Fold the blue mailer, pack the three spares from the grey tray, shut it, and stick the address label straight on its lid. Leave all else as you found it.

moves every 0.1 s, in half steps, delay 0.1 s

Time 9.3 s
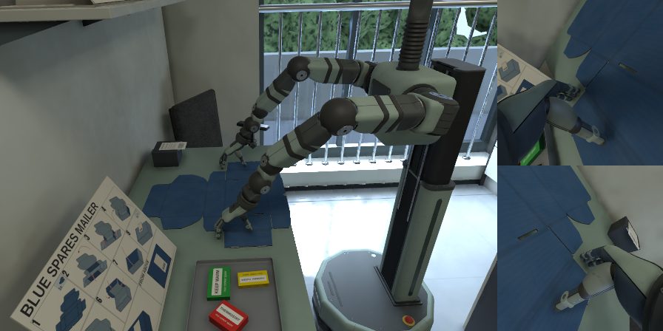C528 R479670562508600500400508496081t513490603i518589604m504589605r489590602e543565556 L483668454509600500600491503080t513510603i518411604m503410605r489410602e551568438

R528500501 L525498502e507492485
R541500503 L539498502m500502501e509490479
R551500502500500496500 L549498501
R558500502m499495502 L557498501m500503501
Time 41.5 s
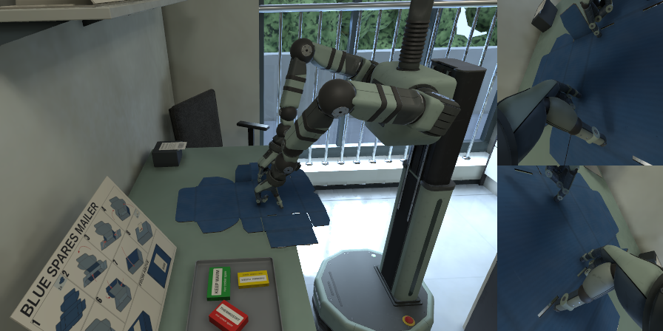C528 R516668534514599504407514465058t512489603i513584605m505537562r491534555e546551561 L511667488514599492586484451056t512511603i513421606m505464562r492467556e550559445

Li502496500
Li502497500
hold
Li502496499
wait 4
Li501497500
hold
hold
hold
Li501496499
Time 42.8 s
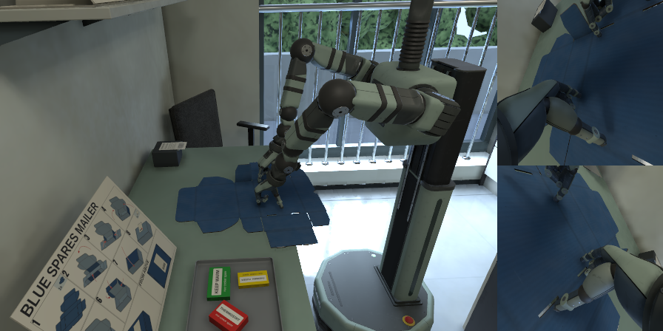C528 R516668534513599504407514466058t512489603i513583605m505537562r491534555e546551561 L511667488514599492586484451056t512511603i513421606m505464562r492467556e550559445

hold
Li501495499
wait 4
R507482507 L502464501501502498500t500495501i501497500
R512456500502500497500 L497426493503504502500t500492501i500502496
R520456470497498505500i500503500 L482422465514512516500t500489497i499509491
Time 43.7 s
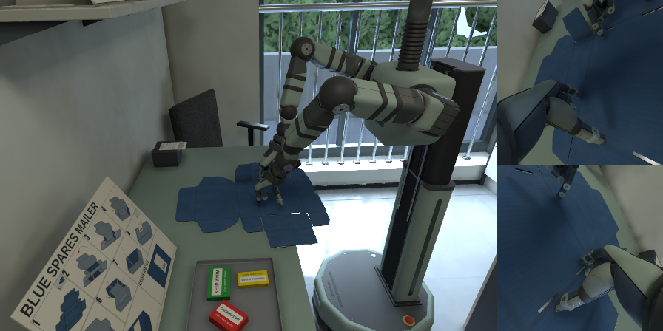C528 R516666535515599505407516466055t512489603i511577606m505537562r491534555e547549561 L511662488514599493585484450055t513508604i514417606m505464562r492467556e551557445

R533478445495498511500i501511498 L473448432526524526500t500488491i499511487
R537496431496498514500i501512498 L462474411535532535500t500489488
R536504430496498514500i501508498 L453492403537534538500t500494492e545574383
R531520441496498514500e495532456 L451504404539532539500t500497494i500501497
